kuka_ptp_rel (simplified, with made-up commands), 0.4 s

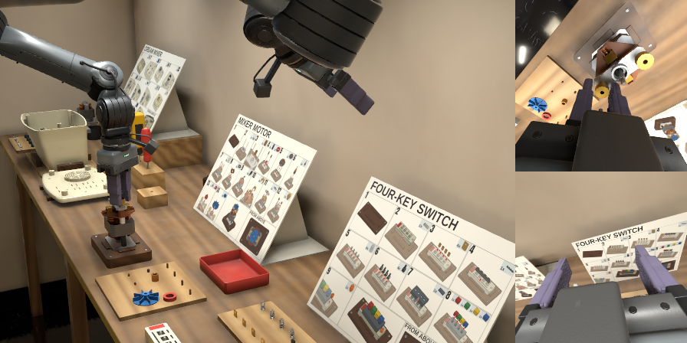R joints 28 62 -46 132 -55 -71 136, 471 -281 476, 74 -16 -65, -28 -95 -9, 94. L joints 16 44 -47 83 -59 -40 -150, 358 316 155, 0 0 -100, 92 39 0, 25. Torso joints 754. Base. Camera -417 -1061 720, 63 72 -31, 75 -66 0

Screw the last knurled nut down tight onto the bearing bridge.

R: PTP_REL {A1 -0.07, A2 -0.12, A3 0.23, A4 0.02, A5 -0.44, A6 -0.01, A7 0.26}
L: PTP_REL {A1 -6.36, A2 -4.40, A3 12.40, A4 -0.57, A5 -2.79, A6 -5.68, A7 38.46}
